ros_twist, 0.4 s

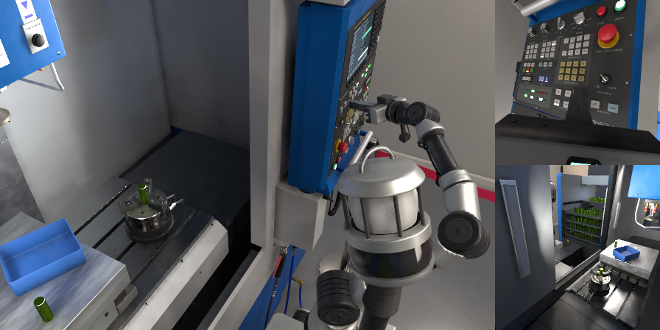R 192 -541 367, 82 -45 -34, 48 88 0, 0. Camera -105 697 1121, 38 -67 -64, -87 -49 -1

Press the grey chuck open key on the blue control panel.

twist: {linear: {x: -0.074, y: 0.009, z: -0.002}, angular: {x: 0.01, y: 0.01, z: 0.00}}
gripper: {position: 0.000}
